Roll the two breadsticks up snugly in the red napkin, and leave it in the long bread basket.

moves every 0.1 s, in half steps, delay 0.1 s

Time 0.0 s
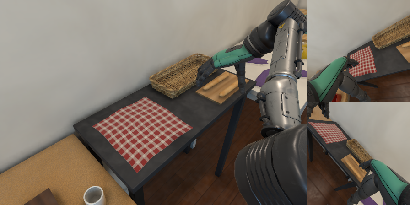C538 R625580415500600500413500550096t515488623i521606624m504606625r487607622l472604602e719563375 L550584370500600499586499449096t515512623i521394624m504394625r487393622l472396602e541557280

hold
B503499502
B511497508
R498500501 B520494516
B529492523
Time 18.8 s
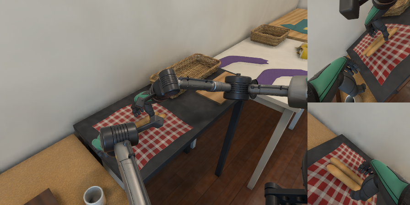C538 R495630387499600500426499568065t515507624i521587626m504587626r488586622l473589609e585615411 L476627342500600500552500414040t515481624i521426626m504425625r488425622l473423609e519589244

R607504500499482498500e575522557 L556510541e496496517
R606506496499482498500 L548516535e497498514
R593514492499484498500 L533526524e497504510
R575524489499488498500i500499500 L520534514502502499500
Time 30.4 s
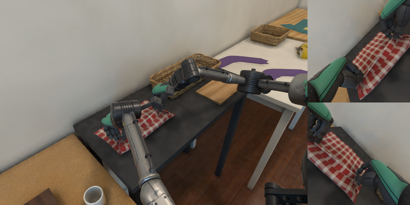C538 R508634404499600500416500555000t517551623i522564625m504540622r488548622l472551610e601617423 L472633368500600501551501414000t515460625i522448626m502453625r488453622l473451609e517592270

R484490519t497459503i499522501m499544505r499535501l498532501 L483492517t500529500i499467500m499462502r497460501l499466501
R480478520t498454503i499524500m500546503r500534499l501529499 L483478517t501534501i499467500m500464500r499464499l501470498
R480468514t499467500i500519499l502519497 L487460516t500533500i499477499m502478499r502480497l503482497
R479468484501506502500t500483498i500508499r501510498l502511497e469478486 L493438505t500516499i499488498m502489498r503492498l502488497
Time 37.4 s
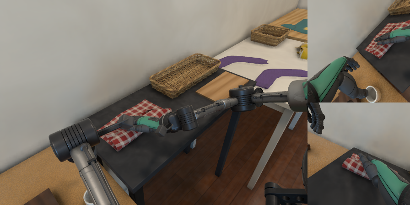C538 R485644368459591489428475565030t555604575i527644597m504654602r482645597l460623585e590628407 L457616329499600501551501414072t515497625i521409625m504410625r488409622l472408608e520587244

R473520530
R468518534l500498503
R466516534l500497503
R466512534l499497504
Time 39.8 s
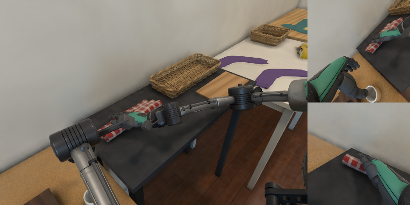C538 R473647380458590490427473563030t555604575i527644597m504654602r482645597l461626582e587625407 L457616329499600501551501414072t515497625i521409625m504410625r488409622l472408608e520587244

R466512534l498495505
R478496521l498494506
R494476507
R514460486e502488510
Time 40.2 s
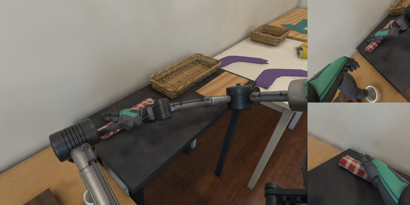C538 R467647386459591489427475563030t555604575i527644597m504654602r482645597l460621587e585623406 L457616329499600501551501414072t515497625i521409625m504410625r488409622l472408608e520587244

R531456469l500502499e508490514
R541464461l501503498
R539478462l501502498
R525490476l501501498
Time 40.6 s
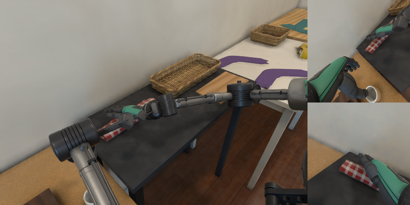C538 R474640380458590489427474564030t555604575i527644597m504654602r482645597l460623586e587622408 L457616329499600501551501414072t515497625i521409625m504410625r488409622l472408608e520587244

hold
Rl500502498
hold
R500502500
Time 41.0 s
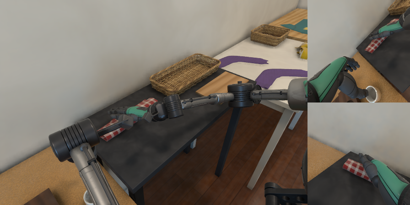C538 R476639378458590488427475564030t555604575i527644597m504654602r482645597l461622586e587623408 L457616329499600501551501414072t515497625i521409625m504410625r488409622l472408608e520587244

R498514505l499502498
R494528513
R489534517
R486532518
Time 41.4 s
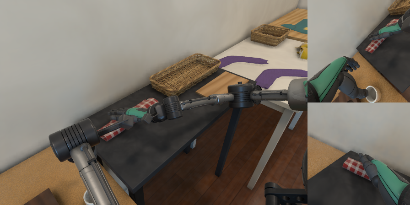C538 R475643379458590488427475564030t555604575i527644597m504654602r482645597l460623585e587624408 L457616329499600501551501414072t515497625i521409625m504410625r488409622l472408608e520587244

R480524520
R473522525
R470520528
R468518529l499497502
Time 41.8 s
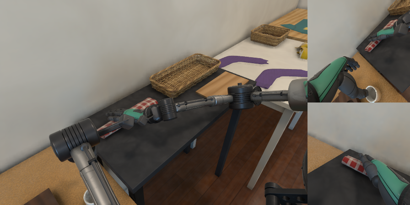C538 R470646384458590489427474563030t555604575i527644597m504654602r482645597l461626582e586624406 L458616329499600501551501414072t515497625i521409625m504410625r488409622l472408608e520587244

R469516531l498497503e486488492
R471514530l498497503e487486494
R482500520e490490497
R492482507l497498501
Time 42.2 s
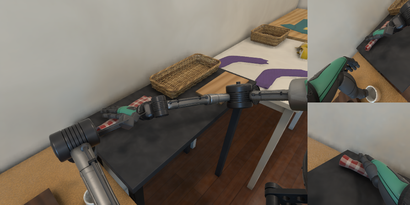C538 R464648390458590490427473563030t555604575i527644597m504654602r482645597l461623586e583621405 L457616329499600501551501414072t515497625i521409625m504410625r488409622l472408608e520587244

R501464502497500497500l498499499
R504452505500502494500l499501497
R511450513503504484500l501503497
R519458521505506474500
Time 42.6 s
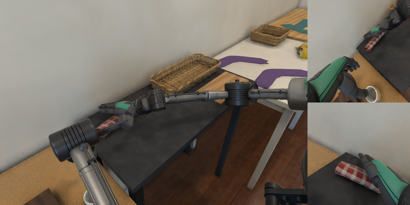C538 R464640391462592490427477564030t555604575i527644597m504654602r482645597l459620589e581617405 L457616329499600501551501414072t515497625i521409625m504410625r488409622l472408608e520587244

R523462526506506470500
R523464528507508467500l500502497
R523464526507508467500l500502497
R521464526508506469500l500502498
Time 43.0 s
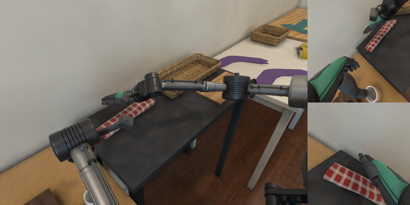C538 R469633397482598495427490567030t555604575i527644597m504654602r482645597l460622586e576608403 L457616329499600501551501414072t515497625i521409625m504410625r488409622l472408608e520587244

R519470523506506472500
R516476520505506479500
R510486509504502488500
hold
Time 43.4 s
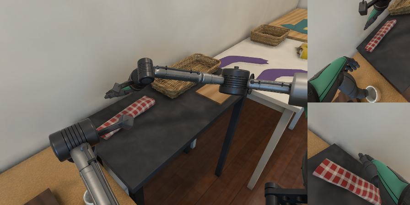C538 R474628401499600499428500570030t555604575i527644597m504654602r482645597l460624584e573601400 L457616329499600501551501414072t515497625i521409625m504410625r488409622l472408608e520587244

hold
hold
Rt503498500i500498502m500499500
Rt519481511i498490510m500495505r500498502
Rt522452530i497482517m500479516r502489511l502497504
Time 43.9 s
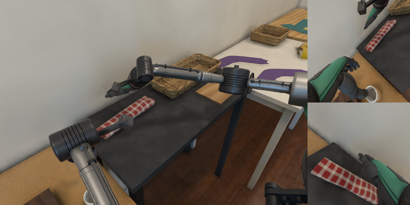C538 R474628401500600500428500569031t561600577i526640601m504652604r483645598l460624584e573601400 L457616329499600501551501414072t515497625i521409625m504410625r488409622l472408608e520587244

Rt500425544i496474520m500469518r504476519l505491511
Rt456411539i496474517m500468515r504470519l508488512
Rt445431520m500477508r503480511l508488511
Rt456464505i499489505m500484504r501486506
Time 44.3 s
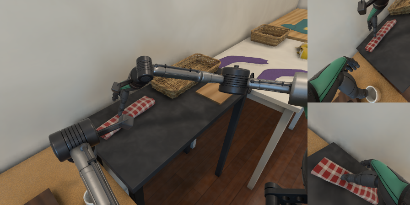C538 R474628401500600500428500569092t538505626i521609623m504615624r487615619l468612597e573601400 L457616329499600501551501414072t515497625i521409625m504410625r488409622l472408608e520587244

Rt480482497r501492503
Rt490492497i500499500l502497502
R501510502500496500500t496504500i500495501m500494500r500492500l502493505
R501528504500490500500i500490501m500489500r500488500l502489507
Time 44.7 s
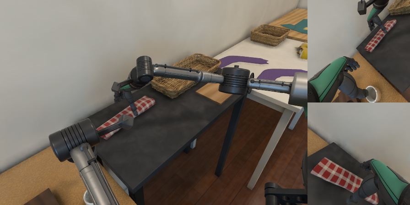C538 R474628401500600500427500569096t516491624i521602626m504605626r488605622l471606601e573601401 L457616329499600501551501414072t515497625i521409625m504410625r488409622l472408608e520587244

R504542505500488500500t499508501i500492500m500489500r500489500l501490505
R503542503500490500500t500505500i500497499m499495500r500496500l501493503e512518515
R501538502t500504500i500499499m499497500r500498500
R500534500t500505501i500499500m500498500
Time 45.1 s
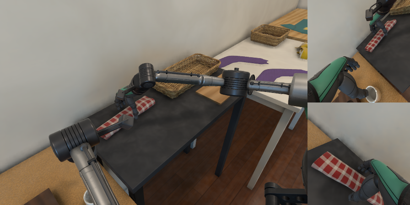C538 R474637402500600500423500564080t515499625i521594626m504595625r488595622l473592608e576605403 L457616329499600501551501414072t515497625i521409625m504410625r488409622l472408608e520587244

R500526500t500501500i500499500
Rt500504500i500498500
Rt500508500i500496500m500498500
R502500499t500498500i500501500m499500500
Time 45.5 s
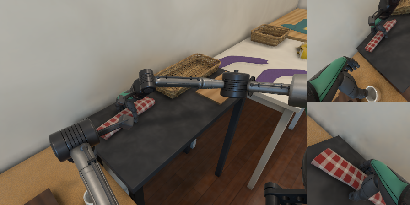C538 R474640402500600500423500564072t515505625i521591626m504593625r488594622l473591608e576607403 L457616329499600501551501414072t515497625i521409625m504410625r488409622l472408608e520587244

Ri500502500m500501500
Rm500501500
Rt500505499i500494500m500494500r500495500l499494501
Rt500509500i500489500m500489500r500490500l499488501
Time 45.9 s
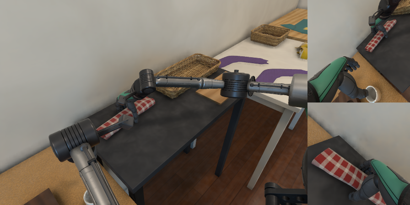C538 R474640402500600500423500564075t515502625i521592626m504592625r488593622l473589609e576607403 L457616329499600501551501414072t515497625i521409625m504410625r488409622l472408608e520587244

Rt500510500i500489500m500488500r500489500
Rt500511500i500489500m500488500r500489500l500494499
Rt500509500i500488500m500488500r500488500l500493499
Rt500509500i500488500m500488500r500488500l500490500
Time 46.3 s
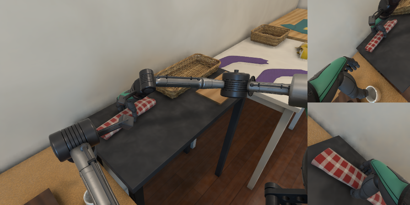C538 R474640402500600500423500564050t515513625i521578626m504578626r488579622l473577610e576607403 L457616329499600501551501414072t515497625i521409625m504410625r488409622l472408608e520587244

Rt500498500i500487500m500487500r500488500l500490500
Rt499499499i500485499m500487499r500487500l500490500
Rt499504499i500497499m500499499r500494499l500498500
Rt499514499i500497498m500500498r500496499l500500499
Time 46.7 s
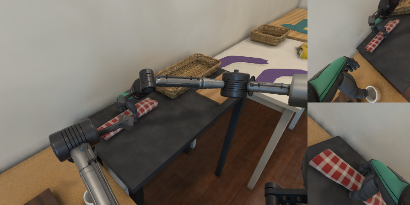C538 R474640402500600500423500564049t516503624i521568626m504567626r487567622l472566610e576607403 L457616329499600501551501414072t515497625i521409625m504410625r488409622l472408608e520587244

Rt499521499i500496498m500500498
Rm500498499
Rt499516499i500494499m500498500r500497500l501498500
Ri500493499r500496500
